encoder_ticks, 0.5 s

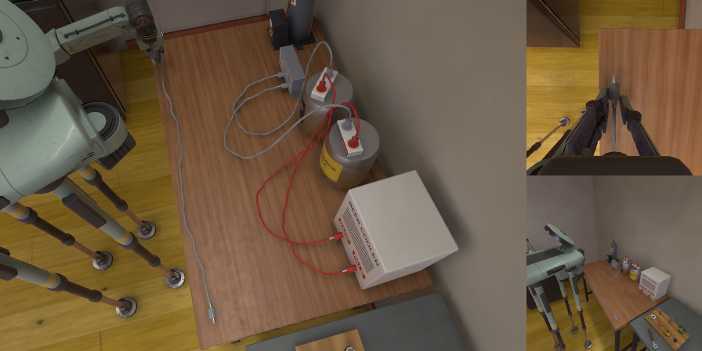R joints -108 94 79 121 -86 -95 -82, 524 354 65, 8 22 -97, 94 -35 0, 18. Torso joints 560. Base. Camera 279 -676 1100, 24 36 -90, 82 -57 -1
821,3123,2945,3420,1068,962,1116,18,560,0,0,2048

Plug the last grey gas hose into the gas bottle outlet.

991,3136,2931,3279,1045,1003,1423,10,560,0,0,2048
